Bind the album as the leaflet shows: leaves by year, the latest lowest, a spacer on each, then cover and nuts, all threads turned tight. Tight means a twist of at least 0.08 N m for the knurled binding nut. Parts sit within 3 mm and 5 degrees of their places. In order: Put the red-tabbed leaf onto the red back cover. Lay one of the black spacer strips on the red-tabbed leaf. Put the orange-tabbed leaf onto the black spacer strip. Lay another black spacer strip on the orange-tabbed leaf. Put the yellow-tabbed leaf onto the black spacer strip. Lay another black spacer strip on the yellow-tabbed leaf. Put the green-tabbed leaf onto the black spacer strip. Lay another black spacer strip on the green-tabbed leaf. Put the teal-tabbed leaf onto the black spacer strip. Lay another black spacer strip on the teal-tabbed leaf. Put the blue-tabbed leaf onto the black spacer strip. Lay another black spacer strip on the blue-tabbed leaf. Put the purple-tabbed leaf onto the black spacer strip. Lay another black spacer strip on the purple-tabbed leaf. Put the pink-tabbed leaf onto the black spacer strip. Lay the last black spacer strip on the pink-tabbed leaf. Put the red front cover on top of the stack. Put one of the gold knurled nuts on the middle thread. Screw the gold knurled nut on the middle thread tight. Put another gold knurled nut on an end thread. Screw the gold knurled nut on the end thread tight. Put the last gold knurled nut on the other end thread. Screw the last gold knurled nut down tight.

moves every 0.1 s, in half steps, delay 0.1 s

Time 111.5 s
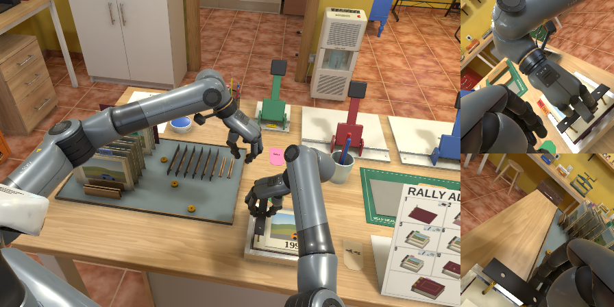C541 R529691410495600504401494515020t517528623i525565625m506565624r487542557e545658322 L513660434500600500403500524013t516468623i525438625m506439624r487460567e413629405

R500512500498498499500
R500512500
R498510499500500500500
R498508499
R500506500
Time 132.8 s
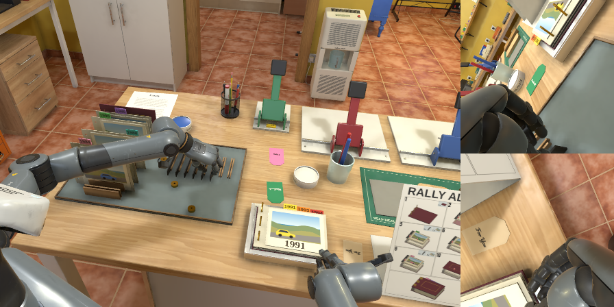C541 R568696378477531592520594473010t517533623i525560624m506560624r487542558e557637255 L486701463512594532401509512014t517468623i525438625m506439625r487459566e384655404

R501446494507478490500r500499506
R503470504509470487500r500499505
R504488509510468485500
R505496512512466486500r500500502
R503500511512466486500r500500501
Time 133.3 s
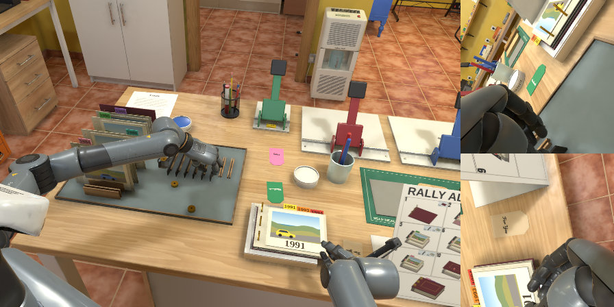C541 R568686377461529588534593484012t517532623i525561624m506561624r487540566e556629253 L486701462512594532401509512014t517468623i525438625m506439625r487459566e384655404

R503500511513468484500
R503502511511468483500
R503502511511468483500
R503500511511468483500
R502500510512468481500
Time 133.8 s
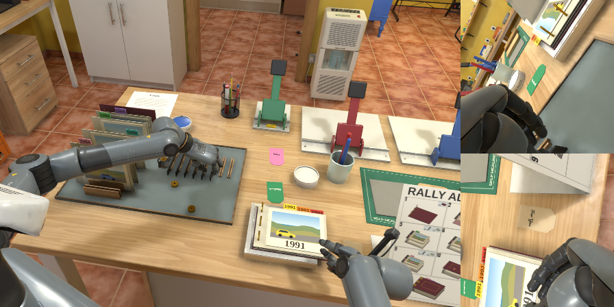C541 R568686380438528573550586509012t517532623i525561624m506561624r487540566e557637255 L486701462512594532401509512014t517468623i525438625m506439625r487459566e384655404

R501500507514468482500
R501498507514470482500
R501496507512470481500
R501496507513470480500
R499496506513470480500
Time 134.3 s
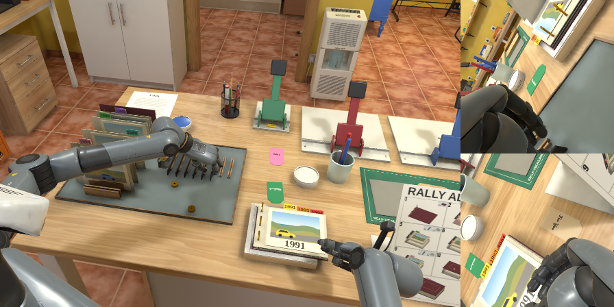C541 R568686381424533556558574535012t517532623i525561624m506561624r487540566e558644259 L486701462512594532401509512014t517468623i525438625m506439625r487459566e384655404

R498496504513470480500
R498494504515472480500
R498494504515472480500
R495494504513472480500
R495494506514472478500
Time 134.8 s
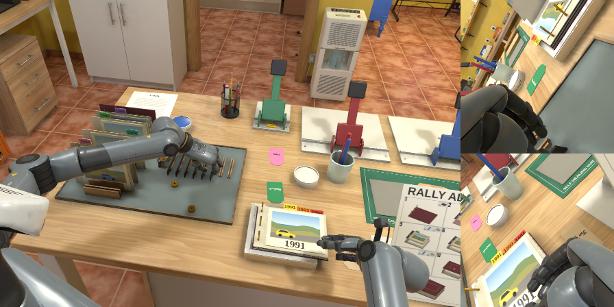C541 R567685382418542539558557559012t517532623i525561624m506561624r487540566e559650263 L486701462512594532401509512014t517468623i525438625m506439625r487459566e384655404

R494494508514472478500
R491494509514472478500
R487494511514474478500e502504517
R486496513514474478500e502506519
R483494516514474478500e501510521
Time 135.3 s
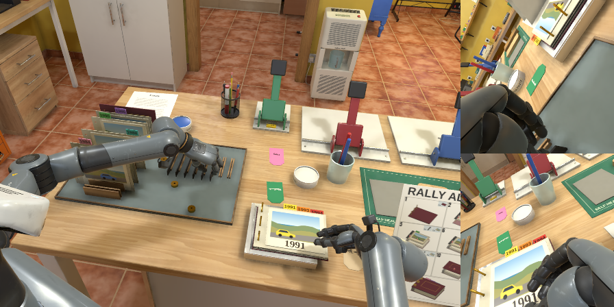C541 R565684384421556524549536579012t517532623i525561624m506561624r487540566e559652267 L486701462512594532401509512014t517468623i525438625m506439625r487459566e384655404

R482496518514474478500e501508521
R479494519515474476500
R478496520515474476500
R475496523515474476500
R473496527512476477500
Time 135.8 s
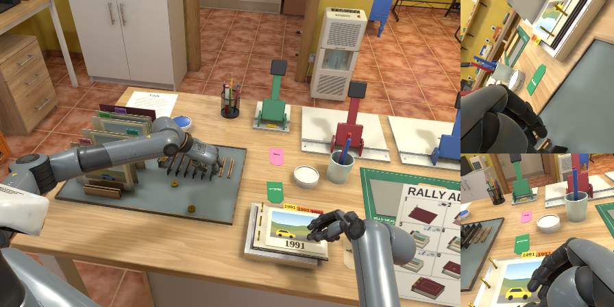C541 R560684389430570513533516593012t517532623i525561624m506561624r487540566e559655273 L486701462512594532401509512014t517468623i525438625m506439625r487459566e384655404

R473494527512476477500
R474496525512478477500
R479498519511484483500
R485498512507490490500
hold
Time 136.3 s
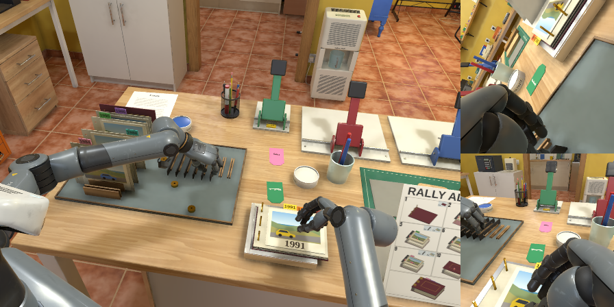C541 R554683395443581509516501599012t517532623i525561624m506561624r487540566e559657279 L486701463512594532401509512014t517468623i525438625m506439625r487459566e384655404

R499500502
R500500500500500500500
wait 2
L501508503
L502518505501500498500
L503530511
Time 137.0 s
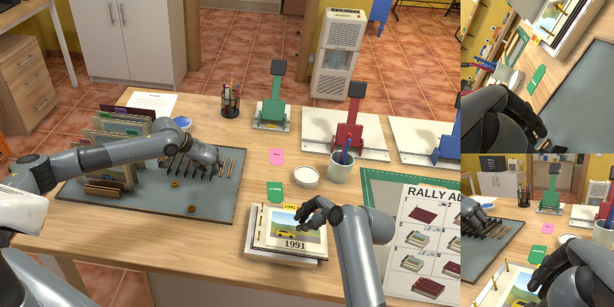C541 R553683396443582509515500599012t517532623i525561624m506561624r487540566e559657280 L486701463512594532401509512014t517468623i525438625m506439625r487459566e384655404

L503536515
L505534512
L504524506
L501512503
hold
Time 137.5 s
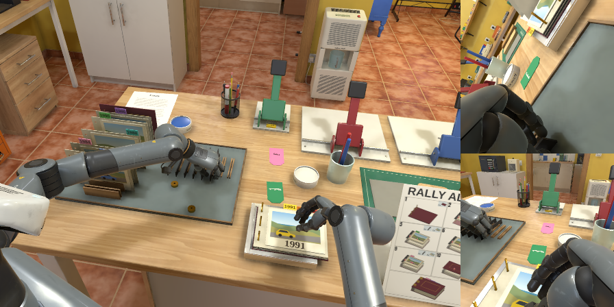C541 R553683396443582509515500599012t517532623i525561624m506561624r487540566e559657280 L487709466513594533401509512014t517468623i525438625m506439625r487459566e388659403

R500500500
Lt500498501i500504500m500504500
Lt500496501i499506500m500506500
Lt500495500i499506500m500506500
Lt500493499i499507499m500506499
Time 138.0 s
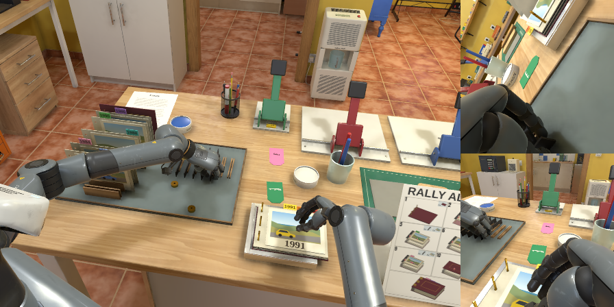C541 R553683396443582509515500599012t517532623i525561624m506561624r487540566e559657280 L487710466513594533401509512009t517466624i525441625m506442625r487459566e388659403

Lt500494499m500505499
Lt500499499i500501499m500501499
Rt500496500i500504500m500504500 Lt501488496i499506498m500506497r500500499
R495496504503496499500t500491500i501510500m500510500 L500494500t503476490i499512495m500511494r500500497
R489490508510492498500t500489500i501511500m500511500 L500486500t504468484i499517492m500515491
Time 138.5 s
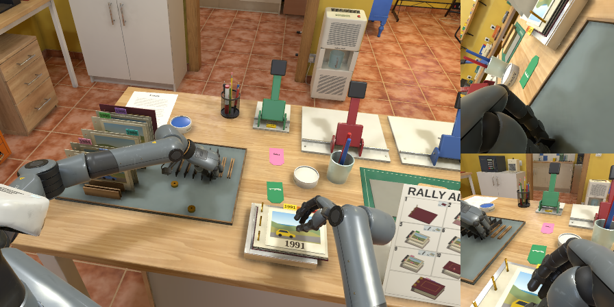C541 R553683396443582509515500599016t517530623i525563624m506563624r487540566e559657280 L487710466513594533401509512000t517461623i524446625m506446624r487459566e388659403

R480482517517486498500 L500472500m500515491r500500497
R475476523521480498500 L499456497498502499500t505470485m500516491r500500497
R471474526524476497500 L504440488496502494500
R469474525527476496500 L510434476495504488500r500500497e482478504
R472474524529476497500 L519450454491508482500
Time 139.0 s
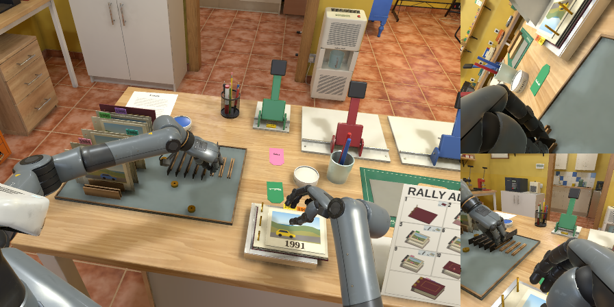C541 R547678401444582514498482598035t517521623i526573624m506573624r487540566e558660284 L488699464516594531402513513000t516460623i524447624m506447624r487459561e386656404

R475476523529476497500 L528468433489514474500r500499497
R475478523527476496500 L532482424486516470500
R476480521527476496500 L532482424487516469500
R477482518528476494500 L536478422490516468500t506470485r500499498
R478484516528476494500 L538474416490516468500
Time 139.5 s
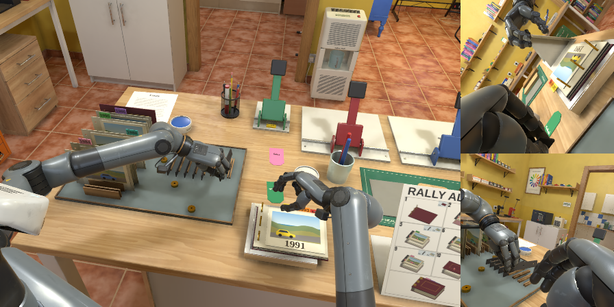C541 R541672407443580521477460589036t517521623i526573624m506573624r487540566e554665292 L496691448539590520409535522000t516460623i524447624m506447624r487458558e380659402

R480482517527476496500 L538468416490516468500
R480482517527476496500 L538466418490516468500
R479482519528476494500 L532464420492516467500
R479480519528476494500 L526460423494516468500
R477478519527476496500 L516456430494516468500
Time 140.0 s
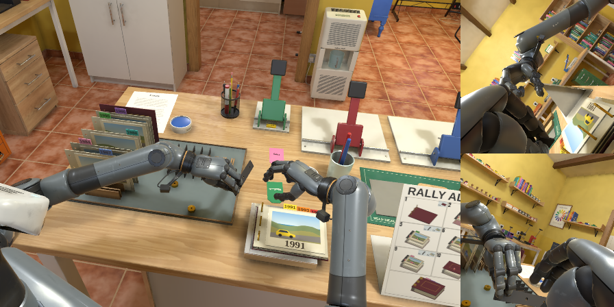C541 R535667413442576529454440565036t517521623i526573624m506573624r487540566e550668302 L507680423569572505430564531000t517460623i524447624m506447624r486457556e379670397

R476478521527476496500 L509456439493514470500e503540477
R476480521526476493500 L510474458495510479500
R474484520523478494500 L515492474497506487500
R477494518518486496500 L513502489
R485500512511492497500
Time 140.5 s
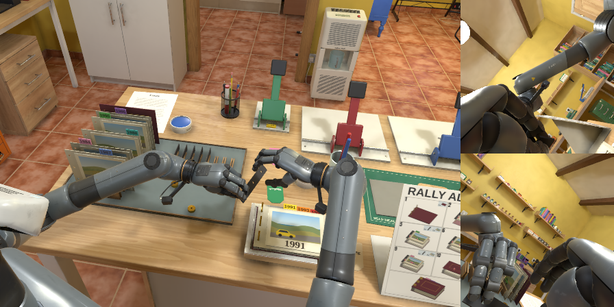C541 R528662419439572534440430538036t517521623i526573624m506573624r487540566e545666315 L511673411582557496447578534000t517460623i524447624m506447624r486457556e380679392

R491500504504496500500
R495500502502498501500
hold
hold
R504508497
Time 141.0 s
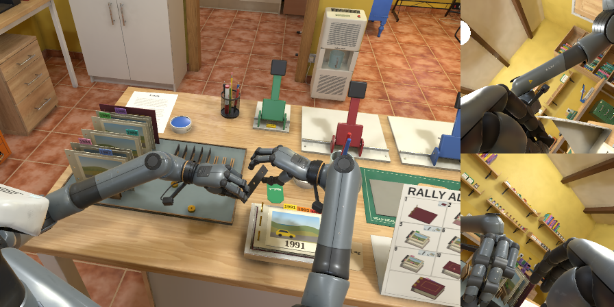C541 R526662420438571534438429534036t517521623i526573624m506573624r487540566e544666317 L512673411582557496447578534000t517460623i524447624m506447624r486457556e381679391

R507518495498502499500e506500492
R509530496
R506536496498500499500
R492538503
R478532511
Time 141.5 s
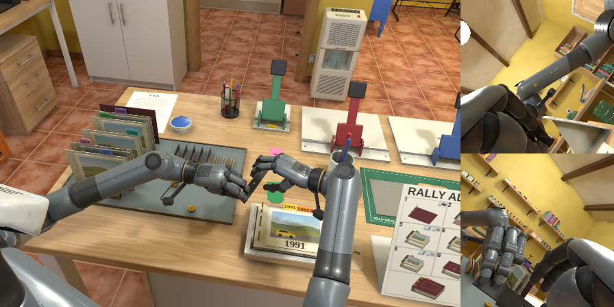C541 R527669419439571534438430535036t517521623i526573624m506573624r487540566e544667316 L512673411582557496447578534000t517460623i524447624m506447624r486457556e381679391

R477524513
R485516508
R492510503
hold
hold
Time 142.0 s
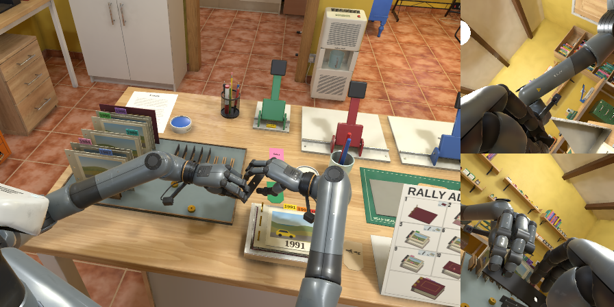C541 R523674421439572534438430535036t517521623i526573624m506573624r487540566e542669317 L512673411582557496447578534000t517460623i524447624m506447624r486457556e381679391

Rt500502500i500499500m500498500
Rt500505500i500497500m500496500
hold
Rt500504500i500497500m500496500
Rt500503500i500497500m500496500
Rt500503500i500497500m500496500 Li499517492m500514492
Rt500503500i500497500m500496500
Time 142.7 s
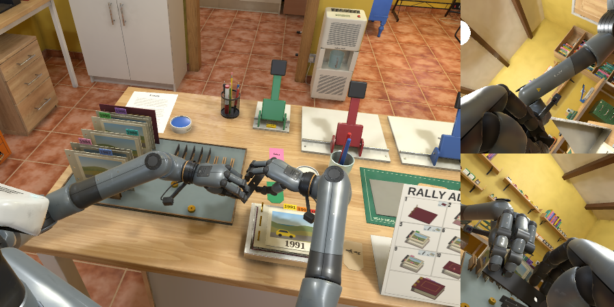C541 R523674421439572534438430535025t517526623i526569624m506567624r487540566e542669317 L512673411582557496447578534000t517460623i524447624m506447624r486457556e381679391

Rt500498500i500497500m500496500
Rt500498500i500497500m500501500
Ri500497500
Ri500497500
Rt500501500i500501500m500499500
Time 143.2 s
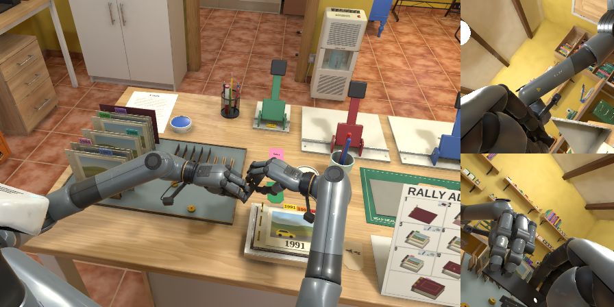C541 R523674421439572534438430535023t517525623i525565624m506566624r487540566e542669317 L512673411582557496447578534000t517460623i524447624m506447624r486457556e381679391

Rt501505500i500499500m500497500r500500499
Rt501509498i500498499m500496499r500500497
Rt501509498i500496499m500496499
Rt500509498i500495499m500495498r500500497
Rr500500497
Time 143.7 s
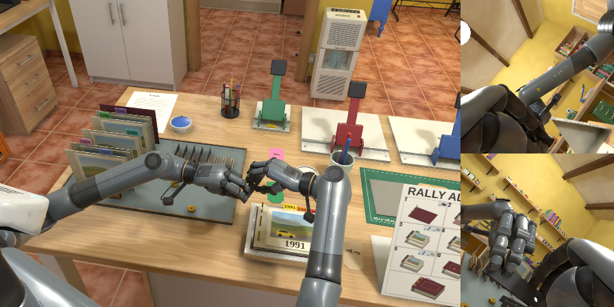C541 R523674421439572534438430535020t517528623i525564624m506564624r487540564e542669317 L512673411582557496447578534000t517460623i524447624m506447624r486457556e381679391

Rr500500497
Rt501508498m500496499r500500497
Rr500500497 Lt504477489i499513494m500511494
Lt501492497i500505498m500504498
Rr500501498 Lt500501500i500499500m500499500
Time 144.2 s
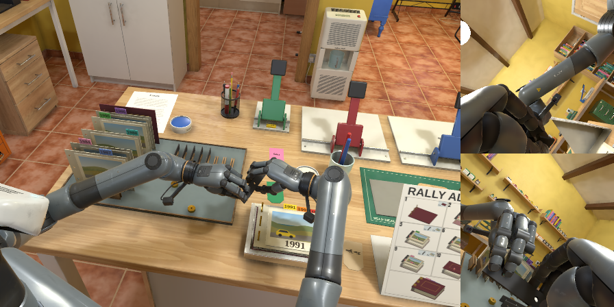C541 R523674421439572534438430535019t517528623i525564624m506564624r487541559e542669317 L512673411582557496447578534000t517460623i524447624m506447624r486457556e381679391

Lt500501500i500499500
Lt500501500i500498500m500498500
Rr500501499 Lt500502500i500498500m500498500
Lt500505500i501494500m500493500r500501502
Lt500506500m500494500r500501505
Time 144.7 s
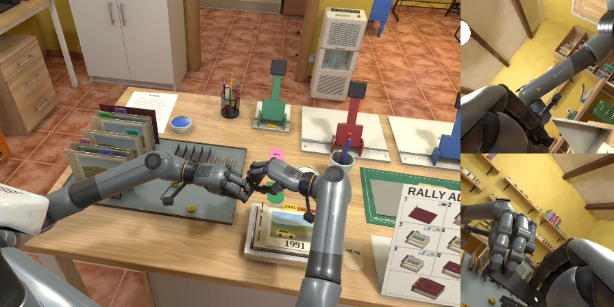C541 R523674421439572534438430535017t517530623i525563624m506563624r487542557e542669317 L512673411582557496447578534003t517463623i524444625m506445624r486457556e381679391

Rt500504500m500498500 Li500495500r500503506
Ri500499500r500501500 Lt500501500i500498500r500502506
Rt500502500i500498500 Lr500501505
Rt499497502i500499501m500498501r500498510 Lr500499504
Rt499499502i500499501m500497501
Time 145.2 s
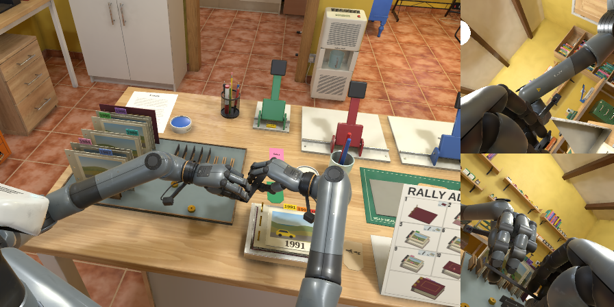C541 R523674421439572534438430535005t517537622i525559624m506559623r486543557e542669317 L512673411582557496447578534014t517469623i525438625m506439624r487460564e381679391

Ri500498501m500497501
Rt500504500i500496500m500495500
Rt500506500i500495500m500495500
Rt500502500i499495500m500498500
R500502500t501503499i500499500m500498499 L498498499
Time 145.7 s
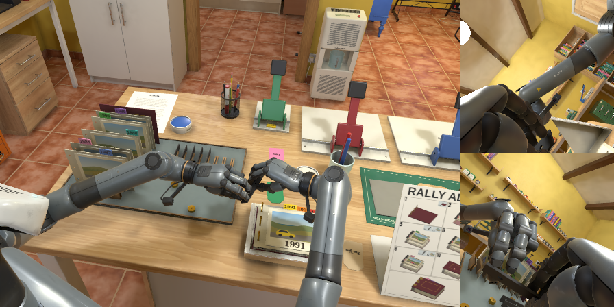C541 R523674421439572534438430535002t516537624i524555625m506555625r487541567e542669317 L512673411582557496447578534014t517468623i525438625m506439624r487459566e381679391

R500510500t501507497i500499498m500496497r500500498 L488492501
R500522500t501510496i500498498m500495497r500500497 L478482509500500504500
R498540499m500496498 L473472527499498515500
R501550498498500499500t501508498i500495499r500500497 L478466543501498525500
R510536494497496489500m500496498r500500497 L494472551499498533500
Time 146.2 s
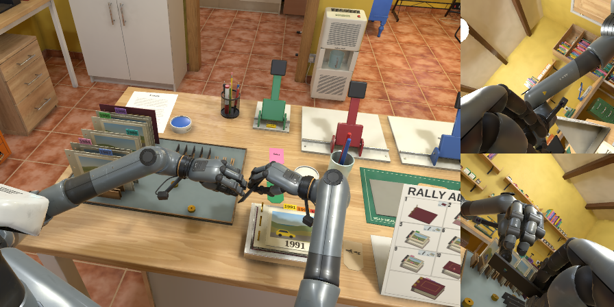C541 R523679421439572534438430535000t517539623i524555624m506554624r487541564e541671317 L508669413579561496443575533014t517468623i525438625m506439624r487459566e378675393

R519514489493490478500r500500497 L511480553500498536500
R523500485491488473500r500500497 L517486549501496537500e542428537
R525496481490486470500 L520488544501496537500e547430531
R527496482489486469500r500501497 L517490538501496537500e549438523
R527496482490486468500 L516490531502494535500e549440518
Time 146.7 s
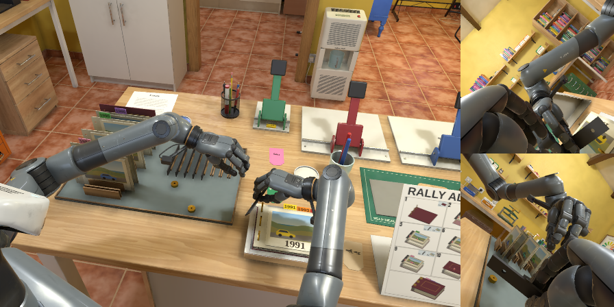C541 R528684418451584524423445533000t517539623i524555625m506554624r487541559e543666319 L509665426556583496422554532014t517468623i525438625m506439624r487459566e386656404

R525498481490486468500 L512492520504494536500
R525498481489484469500r500501499 L511490513504494536500
R525496481489484469500 L511488510504494536500
R524498483491486469500 L510486512502494535500
R524498483491486469500e505468507 L508484511502492535500
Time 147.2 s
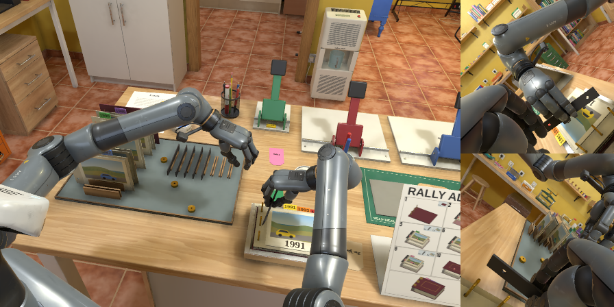C541 R536684412475596510407473526000t517539623i524555625m506554624r486542557e544656323 L512663432525597499407525529014t517468623i525438625m506439624r487459566e400641407

R525502481489486469500 L506484510501492532500
R522512484490488475500 L505486507502496523500
R514528489494492481500 L502490505502498514500
R506544496497496489500 L500494504501498507500
R501554498499498497500
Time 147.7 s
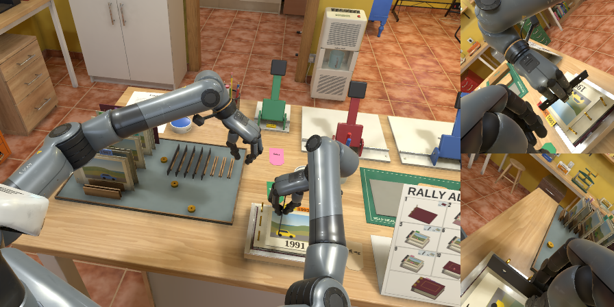C541 R543687408499600501401499516000t517539623i524555625m506554624r486542557e545652324 L513660434501600500403501525014t517468623i525438625m506439624r487459566e413631405

R498554499
R500546500
R500530500
R500518500
hold
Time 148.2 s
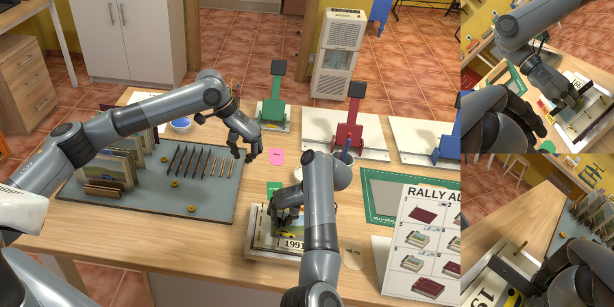C541 R544700408500600500401500515000t517539623i524555625m506554624r486542557e543656324 L513660434500600500403500524014t517468623i525438625m506439624r487459566e414631405

R498502499
hold
R500500500
Rt500506498i500496498m500497499
Rt500502500i500499500m500499500
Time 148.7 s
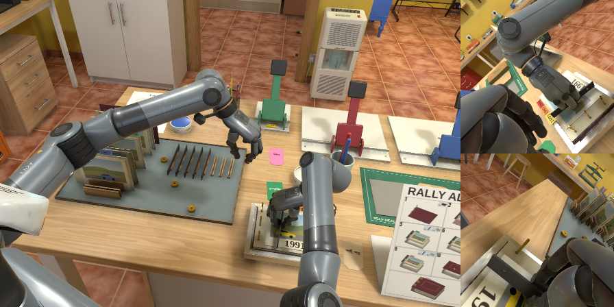C541 R543701408500600500401500515000t517539623i524555625m506554624r486542557e543657324 L513660434500600500403500524014t517468623i525438625m506439624r487459566e414631405

Rt500499500i500501500m500501500
Rt500499500i500501500
Rt500498500i500502500m500502500
Rt500498500i500503500m500503500
Rt500494500i501506500m500506500r500499501
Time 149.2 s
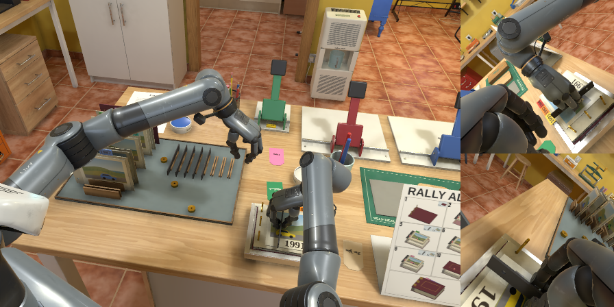C541 R543701408500600500401500515002t517537624i524556625m506555625r486542557e543657324 L513660434500600500403500524014t517468623i525438625m506439624r487459566e414631405

Rt500489500i501510500m500511500r500499505
Rt500485500i501514500m500515500r500498506
Rt500489500r500498506
Rr500499505
hold
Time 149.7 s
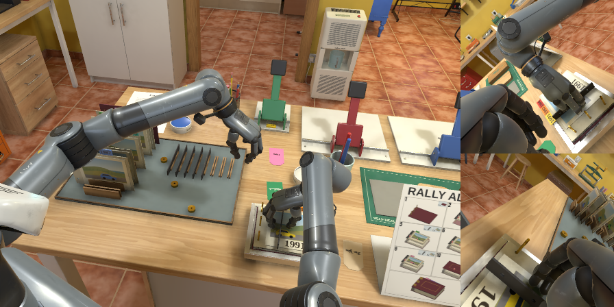C541 R543701408500600500401500515032t517522624i526571625m506571625r487540563e543657324 L513660434500600500403500524014t517468623i525438625m506439624r487459566e414631405

hold
hold
Rr500500501
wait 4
R503500499
R508500497
R515498497
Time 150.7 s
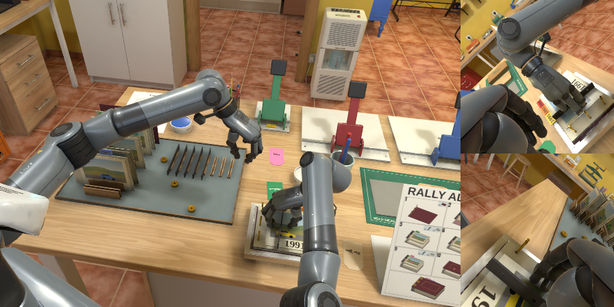C541 R544701408500600500401500515036t517520624i526573625m506573625r487540567e543657324 L513660434500600500403500524014t517468623i525438625m506439624r487459566e414631405

R521498498
R522500496
R521500498
R517498498
R510498498
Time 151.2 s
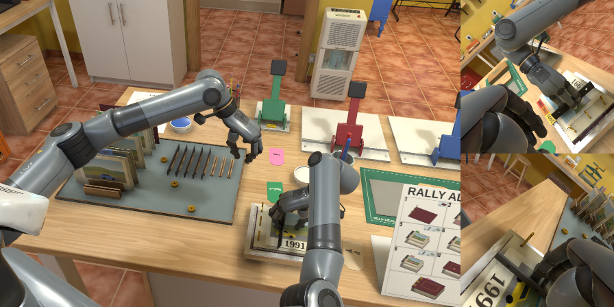C541 R549701407500600500401500515036t517520624i526573625m506573625r487540567e543655325 L513660434500600500403500524014t517468623i525438625m506439624r487459566e414631405

R505494498
R503486499500502500500
R501470498496510503500
R502460496495520506500
R501462494493526510500
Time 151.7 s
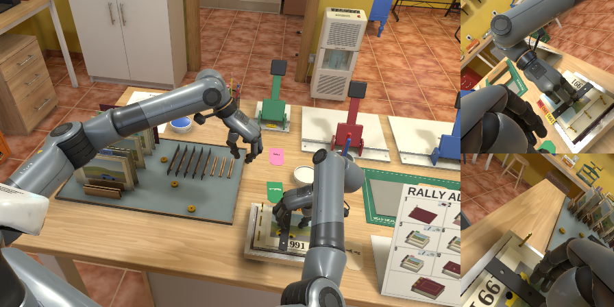C541 R551698407500600500401500517036t517520624i526573625m506573625r487540567e544654325 L513660434500600500403500524014t517468623i525438625m506439624r487459566e414631405

R505470491492532512500
R505476491491534513500e521500473
R505482491491532513500
R504484493492532512500
R502486492492534512500
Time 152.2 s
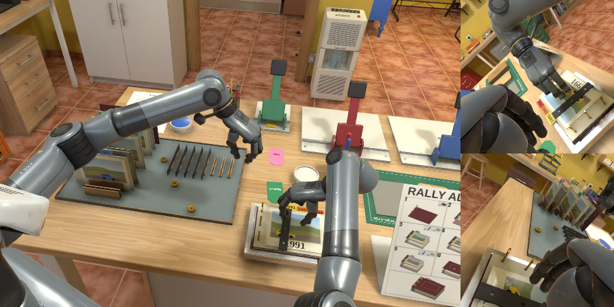C541 R551689404488599493411492546036t517520624i526573625m506573625r487540567e548654318 L513660434500600500403500524014t517468623i525438625m506439624r487459566e414631405

R503488490492534512500
R505492491491532513500
R505494491491532513500
R504494493492532512500
R505494491492534512500
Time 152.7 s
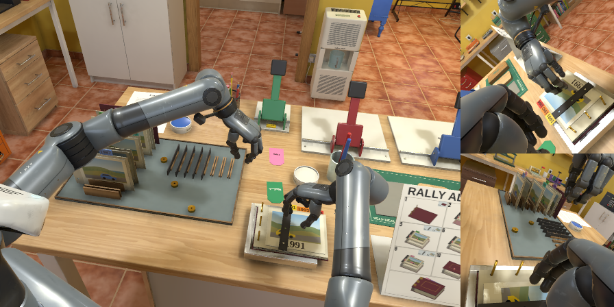C541 R552686402474596491431488571036t517520624i526573625m506573625r487540567e552657310 L513660434500600500403500524014t517468623i525438625m506439624r487459566e414631405

R503494490492534512500
R503494490492532512500
R503496490489532512500
R503496490491532513500
R503496490492532512500
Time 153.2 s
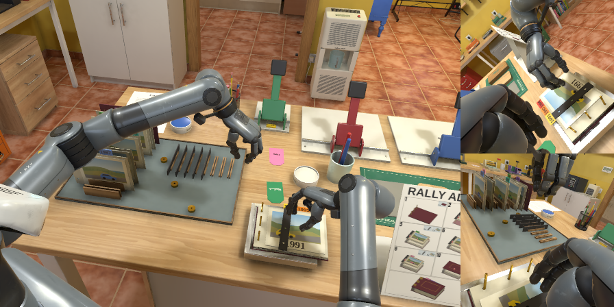C541 R552685400461592494458489590036t517520624i526573625m506573625r487540567e555660300 L513660434500600500403500524014t517468623i525438625m506439624r487459566e414631405

R503498490492534512500
R505498489492534512500e510496458
R504498488492532512500e509496460
R503498490492532512500
R503500490492532512500
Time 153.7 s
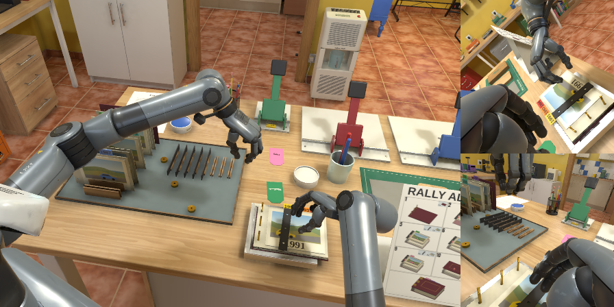C541 R553684397450587501489493599036t517520624i526573625m506573625r487540567e557661289 L513660434500600500403500524014t517468623i525438625m506439624r487459566e414631405

R503498490492532512500
R502500492493524510500
R500500496495516506500
hold
R500500500500502500500 L500500500
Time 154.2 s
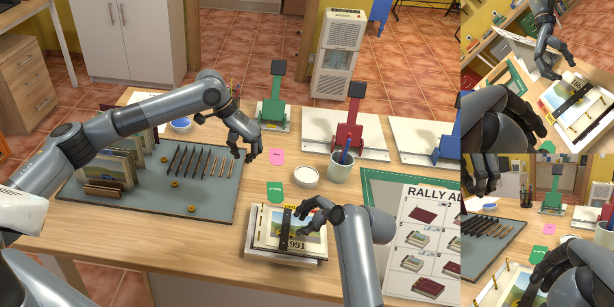C541 R553683396444582508513499599036t517520624i526573625m506573625r487540567e558660281 L513660434500600500403500524014t517468623i525438625m506439624r487459566e414631405

hold
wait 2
Rt500497500i500505501m500496498
Rt500487501i501515502m500483487
Rt500475500i502524501m500474470
Rt501475499i502523499m500477462
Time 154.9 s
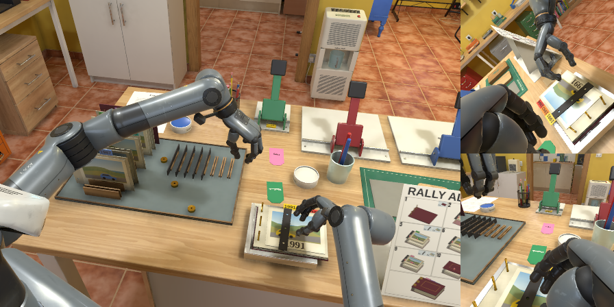C541 R553683396444582509515500599040t517516624i526579626m506566620r487540567e558660281 L513660434500600500403500524014t517468623i525438625m506439624r487459566e414631405

Rt501480497i502516497m500488469
hold
Rm500499493
Ri500502499m500501495
hold
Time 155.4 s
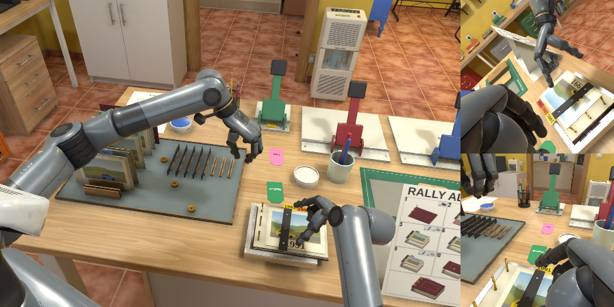C541 R553683396444582509515500599069t517488622i529604624m506543578r487540567e558660281 L513660434500600500403500524014t517468623i525438625m506439624r487459566e414631405

hold
hold
hold
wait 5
R497500501501496498500t499509502i500499500
R496500503502490496500t499515502i499494500
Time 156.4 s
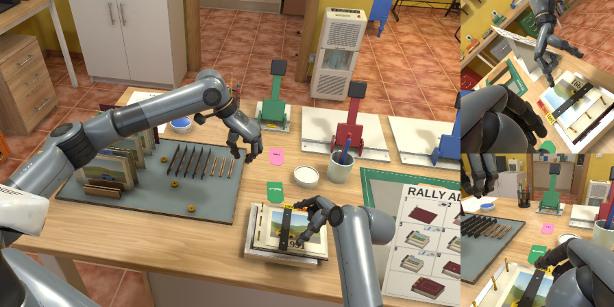C541 R553683396444582509515500599068t517488622i529601625m506544575r487540567e558660281 L513660434500600500403500524014t517468623i525438625m506439624r487459566e414631405

R495502506505480491500t500516498i499491500
R493502510506472488500t500512494i499492499
R490504511506468485500t500511487i499492493
R489504512507468486500t500511487i499490488
R489504512507466486500t500510490i499489485
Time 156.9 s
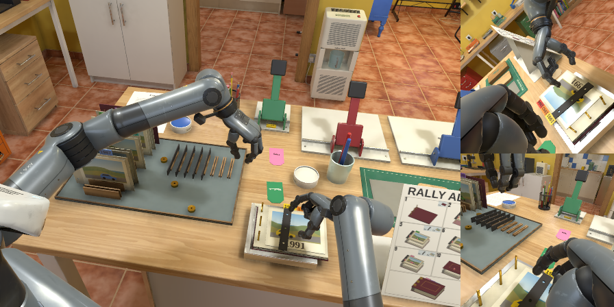C541 R552684398451587500492495600037t517511614i527586622m506544575r487540567e557661287 L513660434500600500403500524014t517468623i525438625m506439624r487459566e414631405

R490504511508466484500t500504496i499490490
R491504509508466484500t500503499i500497496
R491506509508468484500t500503500i500497499
R493506510510468485500t500501499
R493508510509466487500t501503499i500496499m500500498r500500498
